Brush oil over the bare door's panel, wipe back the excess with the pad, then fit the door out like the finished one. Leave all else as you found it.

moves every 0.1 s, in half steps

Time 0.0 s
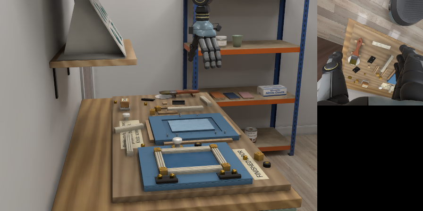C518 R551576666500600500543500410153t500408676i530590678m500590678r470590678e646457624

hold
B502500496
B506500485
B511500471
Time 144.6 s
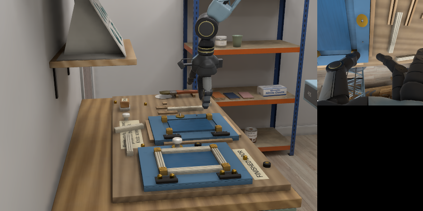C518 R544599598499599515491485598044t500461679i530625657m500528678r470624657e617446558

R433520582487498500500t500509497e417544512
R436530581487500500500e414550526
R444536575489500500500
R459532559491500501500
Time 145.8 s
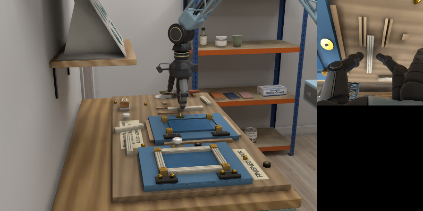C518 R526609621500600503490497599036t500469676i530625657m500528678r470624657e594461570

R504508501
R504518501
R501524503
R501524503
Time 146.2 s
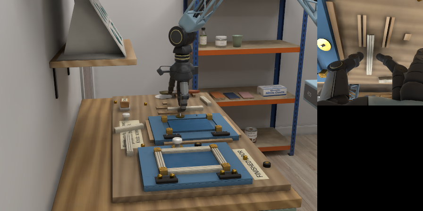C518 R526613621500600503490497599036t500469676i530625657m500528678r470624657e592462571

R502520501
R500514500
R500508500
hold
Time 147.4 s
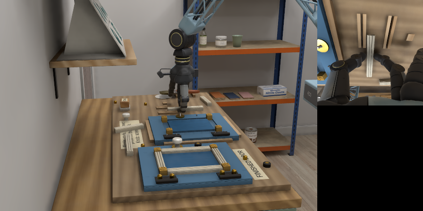C518 R526615621500600503490497599020t500477676i530625657m500520678r470624657e591463571

Rt500505500m500495500
Rt500501500m500497499
Rt500503499i500498502m500493497r500497503
Rt500506497i500493506m500488495r500493506
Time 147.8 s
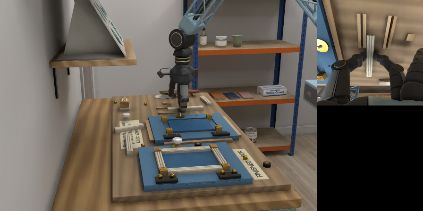C518 R526615621500600503490497599016t500478676i530624658m500518678r470623658e591463571

Rt500507497i500491508m500488495r500493506
R500496500t500509497i500491507m500487496r500492506
R500490500500496500500t500508497i500492506r500492506
R500482496500488500500i500493505r500492506
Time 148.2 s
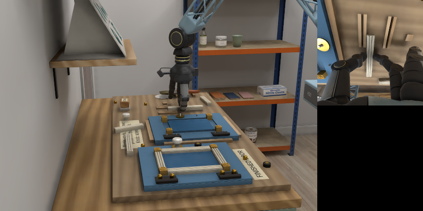C518 R526613621500600503487497599015t500479676i530610669m500517678r470613666e592462571

R502474490500478500500i500497502r500492505
R502468482500458500500r500492505
R505464474500442500500i500501499m500487495r500492505
R507466470500430500500r500492505
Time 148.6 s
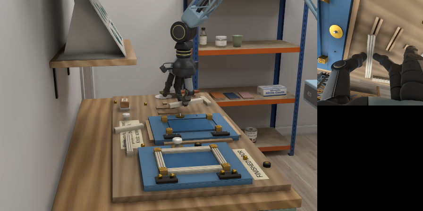C518 R527606617499600503454497589015t500479675i530605672m500517678r470604672e598457572

R506470466500420500500r500492504
R506474466498418499500
R506478466498418499500
R506482466500418500500r500497501
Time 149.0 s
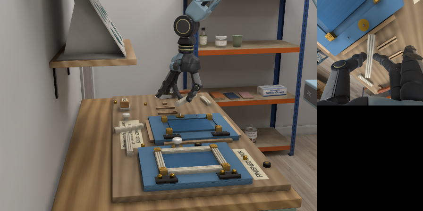C518 R528601609497600502410497544015t500479675i530603673m500517678r470597675e606452576

R507484464500418500500
R507488464498418499500
R506490466498418499500
R506492466500418500500
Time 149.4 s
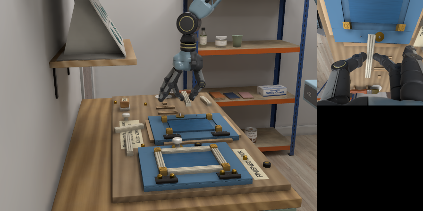C518 R530599601497600500401497483015t500479675i530603674m500517678r470595676e611449580

R507496464500418500500
R504498465498418499500
R504500467498418499500
R504502465500418500500
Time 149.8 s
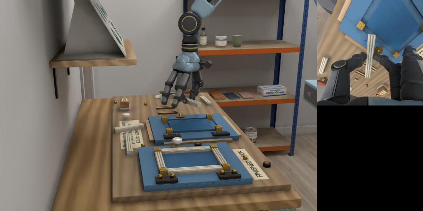C518 R531598594498600498430497428015t500479675i530603674m500517678r470595676e614448583

R507506464499416502500
R507510464497418501500
R506514466498422499500
R505516470500430500500
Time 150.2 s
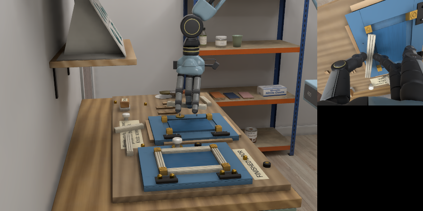C518 R532601586500600497484497401015t500479675i530603674m500517678r470595676e613449587

R503518474500442500500
R504518484500462500500
R501516492500478500500
R500508496
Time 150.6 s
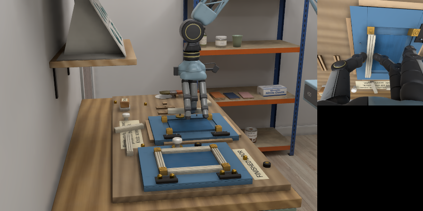C518 R532605583501600497510497401015t500479675i530603674m500517678r470595676e611450589

R500504500499498502500
hold
hold
hold
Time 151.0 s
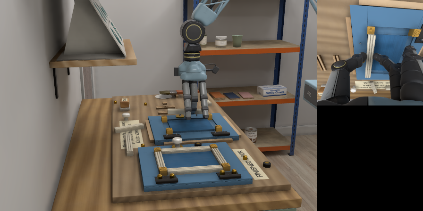C518 R532605583500600497511497401015t500479675i530603674m500517678r470595676e611451589

R496500500499496502500
R491504501499492504500
R495508502500494506500
R499510502500498506500
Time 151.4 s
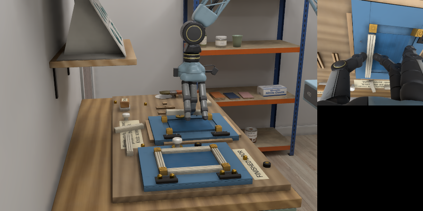C518 R531606583497600497515497401015t500479675i530603674m500517678r470595676e610451590

R508508501
R511508500
R506508500500500496500
R502508501501500492500
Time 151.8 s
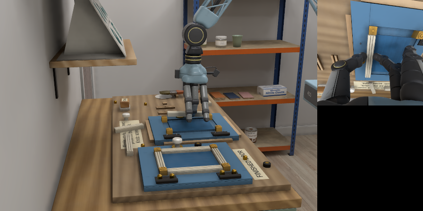C518 R532608583498600496515497401015t500479675i530603674m500517678r470595676e610451591

R498510499502500490500e477512492
R498512499501500492500
R498512499
R500510500
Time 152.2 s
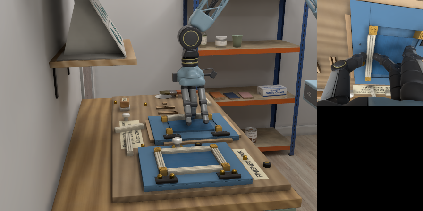C518 R532610583502600497514497401015t500479675i530603674m500517678r470595676e606453590

R501506496
R500502494
R500504496
hold
R500506500
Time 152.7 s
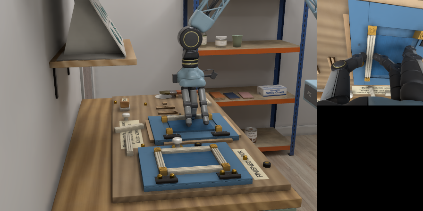C518 R532611582502600497514497401015t500479675i530603674m500517678r470595676e605454590

hold
hold
R500506500501500498500t500504499i500503498m500494498
R500504500t500501500i500501500m500499500
Rt500499500m500501500
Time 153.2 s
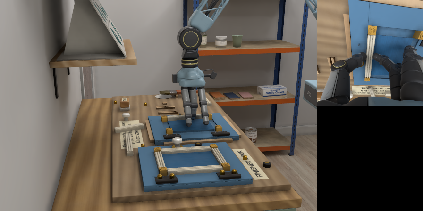C518 R532611582503600497514497401016t500478676i530603674m500517678r470595676e605454590

Rt500499500
Rt500499500m500501500
R500502500t500498500m500502500r500502499
R500496500t500494500i500503498m500507500r500505497
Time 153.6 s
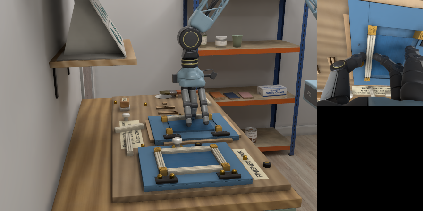C518 R532611582503600497514497401019t500477676i530603673m500519678r470596676e605454589

R500490500t500490500i500512492m500512500r500516491
R502484505500502500500t500492500i500513491m500509500r500520488
R505482510500506500500t500497500i500511492m500504500r500517489
R509474527500516500500i500507495r500512492
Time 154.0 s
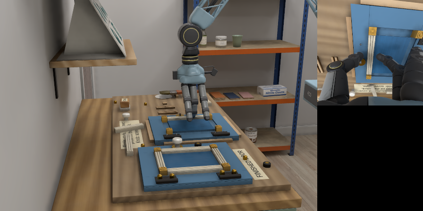C518 R533607584503600497511497401036t500469676i530615665m500528678r470615664e608452589

R515466546502530501500r500509494
R523460570502546501500i500505496r500507495
R529462589502558501500i500507494r500504497
R532470604502566501500
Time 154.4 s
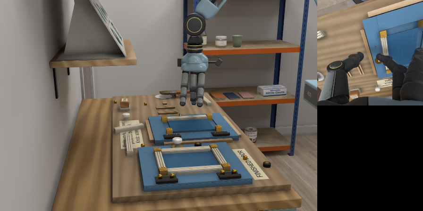C518 R538599600500600498474498403035t500470676i530622659m500528678r470623658e616448590

R535480607502570501500
R536492609500570500500r500502498
R536502611500570500500i500501499
R536516611502572501500
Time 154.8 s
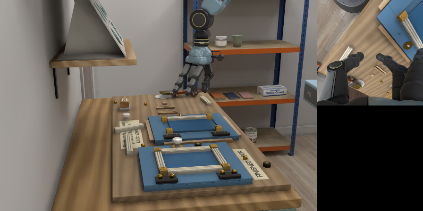C518 R546598625499600498428497431035t500470676i530624658m500528678r470623659e621446594

R533526606502570501500
R532534597502562501500
R528538587502556501500
R523538566502542501500
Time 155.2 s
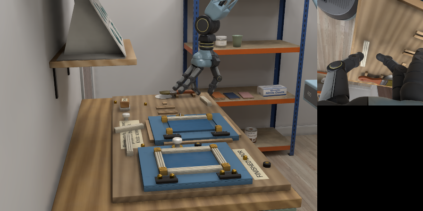C518 R553605645497600499404497471035t500470676i530623658m500528678r470623659e618449601

R516530544500528500500
R509520522500516500500
R503510510i500502498
R500504500
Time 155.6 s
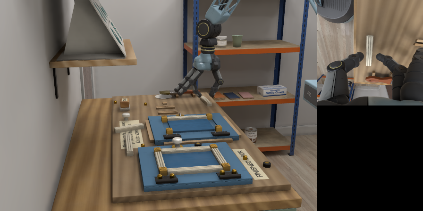C518 R554609649497600499402497481035t500470676i530623658m500528678r470623659e615452604

hold
hold
hold
R500504500
R500510500
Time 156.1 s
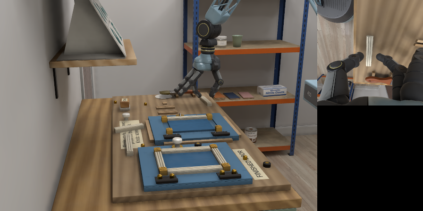C518 R554610649497600499402497480035t500470676i530623659m500528678r470623659e615452604

R500518500
R502522501
R502522501
R500520500
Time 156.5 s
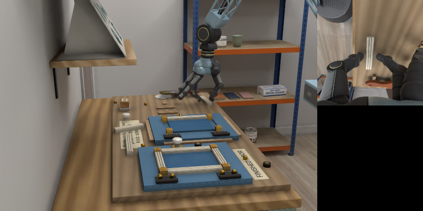C518 R554614649497600499402497480035t500470676i530623659m500528678r470623659e612454606

R500514500
R500506500
hold
Rt500500501
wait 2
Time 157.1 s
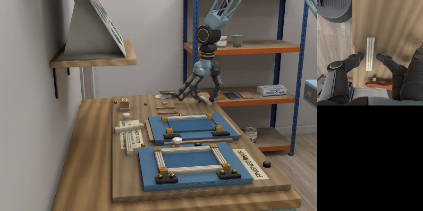C518 R554615649498600499402498480034t500470675i530623659m500528678r470623659e611454606

R498500499t500502500i500502498m500497500r500502498
R498496499t500504500m500496500
R500496500t500505500m500496500
Rt500505500m500496500
R500498500t500504500m500496500
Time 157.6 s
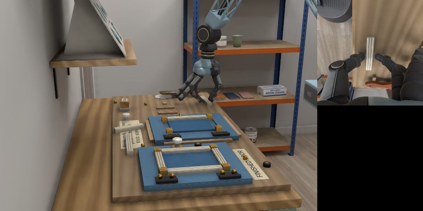C518 R554615649497600499402497480026t500474676i530622659m500524678r470622660e612454606

Rt500504500m500496500
Rt500504500m500496500
Rt500504500m500496500
Rt500504500m500496500
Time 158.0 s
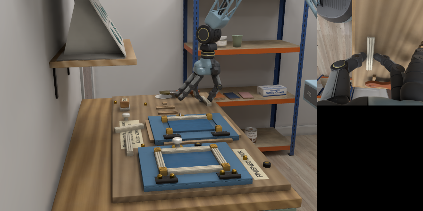C518 R554614649497600499402497480018t500479676i530622659m500519678r470622660e612454606

Rt500501500m500498500
Rt500503499i500501499m500494498r500501499
Rt500506498i500497503m500490496r500497503
R500496500t500507497i500493506m500489495r500493506
R499492497500502500500t500509497i500491507m500488496r500491507
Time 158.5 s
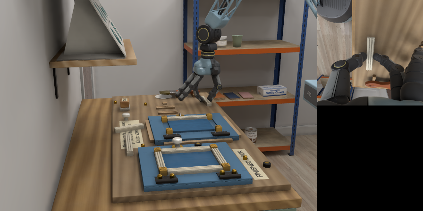C518 R554614649497600499402497480016t500479676i530619662m500518677r470619662e612454606

R496482488500512500500i500491507r500491506
R489474477500526500500i500493505r500493505
R479468458500544500500r500494504
R469466444501560498500i500497502r500492505
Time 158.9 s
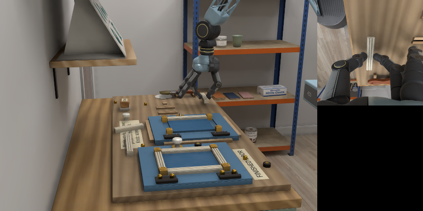C518 R552609644497600500400497500015t500480676i530609669m500518678r470609669e613451600

R467472434501568498500i500497502r500495503
R465478434500570500500r500496502
R467480434500570500500r500497501
R467482434500570500500r500497502
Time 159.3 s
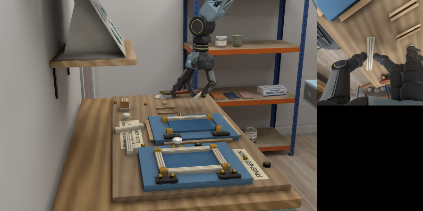C518 R544604630497600502413497550015t500480676i530607671m500518678r470603673e611450585

R467486434500570500500r500496502e484502432
R466488436500570500500
R467488434501570498500
R467490434501570498500
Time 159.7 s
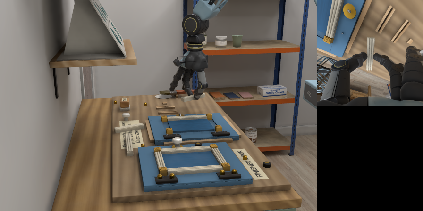C518 R537600616499600503451497587015t500480676i530607671m500518678r470599675e608451571

R465492432500572500500r500498501
R464494431500574500500
R464494431500576500500
R464498429500576500500
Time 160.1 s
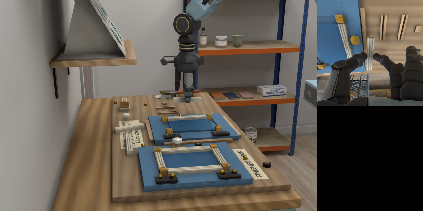C518 R529599601501600503505497600015t500480676i530607671m500518678r470597676e605454557

R462498429500576500500
R462500430500578500500
R462504430500578500500
R463506427500580500500
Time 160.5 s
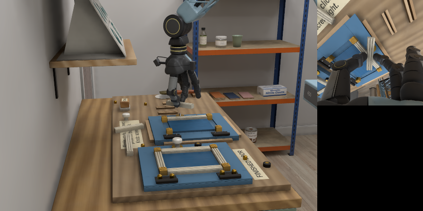C518 R521599586502600502560497580015t500480676i530607671m500518678r470597676e601460542

R463508427500580500500
R462512429500578500500
R466516436500572500500
R471518445500562500500
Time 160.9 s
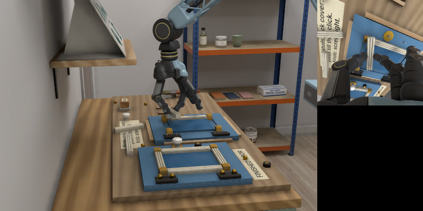C518 R513601570503600501594496533015t500480676i530607671m500518678r470597676e597468527

R480518461500542500500
R487516478499524502500
R495510492499512502500
R499504497
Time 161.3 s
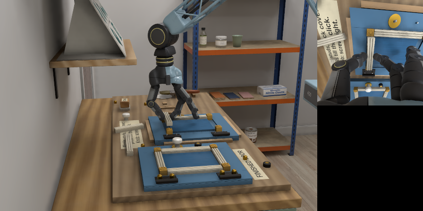C518 R509604564503600500599497511015t500480676i530607671m500518678r470597676e595473522

hold
hold
hold
hold
R498500499494500500500
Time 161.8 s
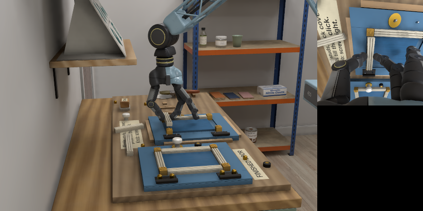C518 R509605564503600500599497511015t500480676i530607671m500518678r470597676e595473522

R497502497488498498500
R496506500488498498500
R497508501490500498500
R500508506
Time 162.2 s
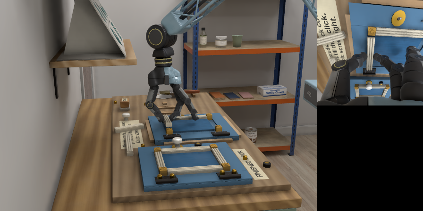C518 R509606563504600492599497512015t500480676i530607671m500518678r470597676e592473526

R500506511
R500508504504500501500
R500510500510500502500e505512470
R501512498512500502500
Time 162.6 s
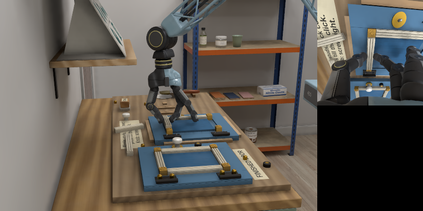C518 R509608564504600495599497512015t500480676i530607671m500518678r470597676e592474525

R501512498512500502500
R501512498
R501510498
R504506501
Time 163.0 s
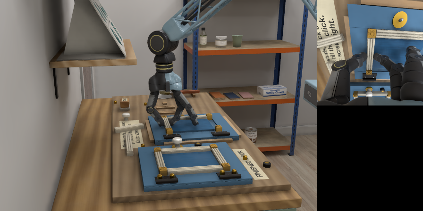C518 R509610564503600500599497511015t500480676i530607671m500518678r470597676e592476521

R506504502
hold
R504506500
R503508499
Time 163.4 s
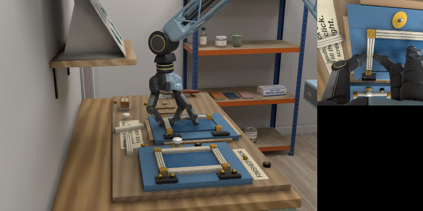C518 R509610564502600500599498511015t500479676i530607671m500517677r470597676e592476521

R502508501501500498500
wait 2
Rt500504499m500494498
R503506499t500499500m500499500
Rm500501500
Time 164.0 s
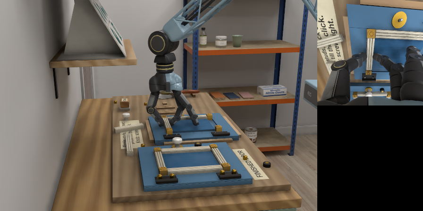C518 R509610564503600501599497511016t500479676i530607671m500518678r470597676e592476520

Rt500499500
Rt500499500m500502500
R502504501t500498500m500502500
R502498501t500494500i500501499m500506500r500502499
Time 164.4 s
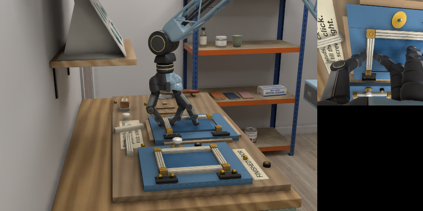C518 R509610564503600500599497511019t500477675i530606671m500519677r470597676e592476520

R500490500t500490501i500509493m500510501r500514492
R498486495500498500500i500514490r500517490
R495484490502494501500t500496500m500504500r500516490
R491482478502480501500i500510492m500501500r500513490
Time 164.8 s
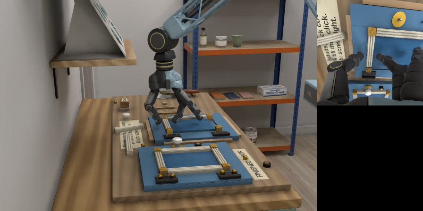C518 R509607562503600501599497515035t500469676i530619662m500528678r470614666e594475520

R489480466504466500500t500501500i500506495r500511491
R488480457507448498500r500509493
R489484449509432499500i500502498
R493490450510424497500i500501499r500502498
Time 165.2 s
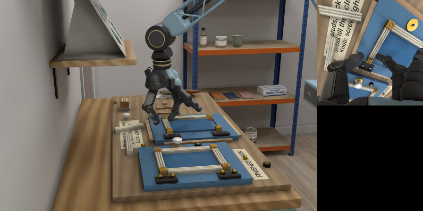C518 R506603553502600508583494555034t500470676i530623658m500527678r470624658e597473518

R497494456510420497500
R498496459510418495500i500503497r500502498
R501496462511418493500r500504496
R500498466514420492500
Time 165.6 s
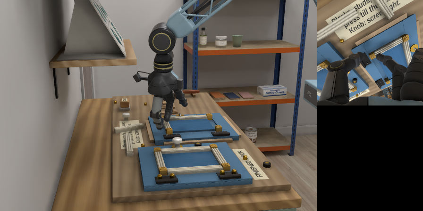C518 R506603544499599517535485593034t500470676i530623659m500527678r470622660e601471518

R499500468515422488500
R497500467514422486500
R497502469514422486500
R494502470514424486500
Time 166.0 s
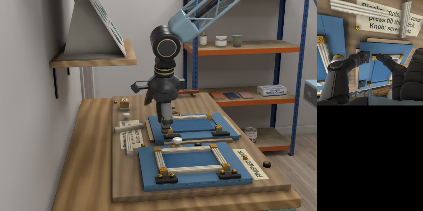C518 R505603538496596526475473593034t500470676i530622659m500527678r470622660e602470516

R492502469515426482500
R488502470516428480500
R483504470516428480500
R479504471517428478500
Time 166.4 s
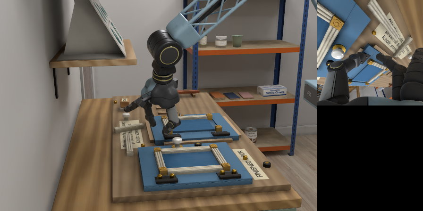C518 R502603531493593535426472561034t500470676i530622659m500527678r470622660e601472515

R472508471517428476500
R457510471518430475500
R445510471518432475500
R433514473517442478500
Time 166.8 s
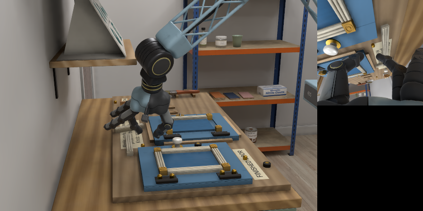C518 R491605525490589544402484511034t500470676i530622659m500527678r470622660e594479514

R427516477513454481500
R433516484509468486500
R448514490505480493500
R472508494
